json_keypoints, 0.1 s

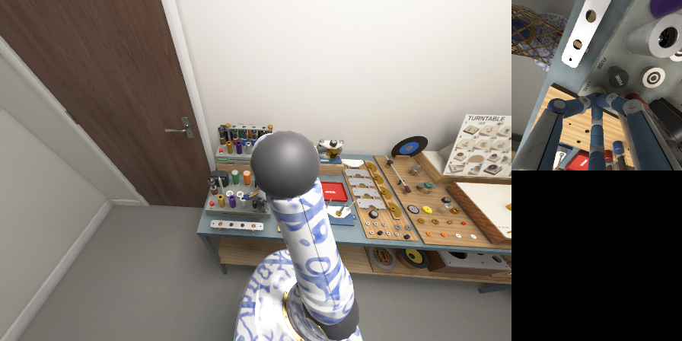R 415 131 954, 0 0 -100, 100 2 0, 0, tips 0 -8 144, 6 4 144, -6 4 144. Base. Head 3 48. Camera 14 154 1613, 67 4 -74, 5 -100 0
{"arm": {"points": [414.7, 131.2, 1074.0, 405.0, 131.3, 954.0, 425.0, 131.7, 954.0], "thumb": [0.0, -8.1, 144.3], "index": [6.3, 4.4, 144.1], "middle": [-5.9, 4.2, 144.1]}, "base": [0.0, 0.0, 0.000], "head": [0.055, 0.837]}

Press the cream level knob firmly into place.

{"arm": {"points": [416.6, 131.9, 1066.8, 407.0, 131.5, 946.8, 427.0, 131.9, 946.9], "thumb": [0.0, -4.6, 143.8], "index": [2.2, 1.2, 142.7], "middle": [-1.9, 0.8, 142.6]}, "base": [0.1, -0.1, 0.000]}
